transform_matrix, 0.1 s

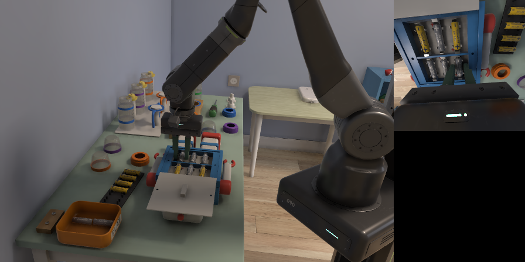R 337 -354 79, -1 0 -100, 78 -63 -1, 21. Base. Camera 776 386 585, -49 -75 -45, -85 53 4
matrix: 0.630 0.777 -0.005 0.337 0.777 -0.630 0.004 -0.354 0.000 -0.007 -1.000 0.079; gripper: 0.021
base: 0.000 0.000 0.000

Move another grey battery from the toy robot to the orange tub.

matrix: 0.630 0.777 -0.004 0.337 0.777 -0.630 0.003 -0.354 0.000 -0.005 -1.000 0.073
